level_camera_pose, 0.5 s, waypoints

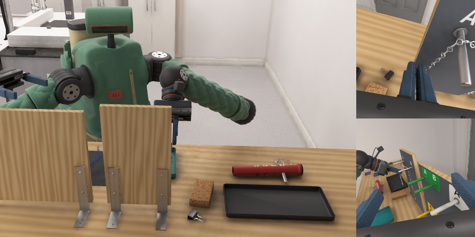R -420 407 1010, 91 7 -41, -41 -4 -91, 110. L -12 536 949, -1 59 -81, -100 0 2, 4. Camera 764, 1 44 90, 100 -1 0
R395602503591507459459496409110 L497634487499559419400500502004

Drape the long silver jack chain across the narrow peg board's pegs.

L497634487499559419400500502000
